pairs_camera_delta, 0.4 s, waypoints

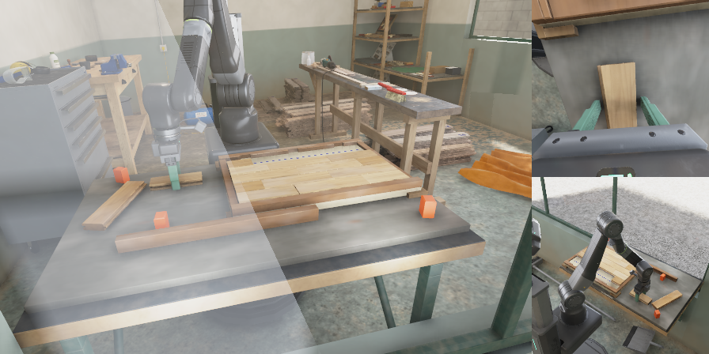R -248 5 945, 5 90 44, 19 42 -89, 72. Base. Camera 1226, -5 -90 -43

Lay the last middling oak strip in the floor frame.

position x=+0 y=+0 z=+0 rotation rx=+0.0 ry=-0.1 rz=+0.1 grip=-40 | base forward=+0 left=+0 turn_left=+0.0
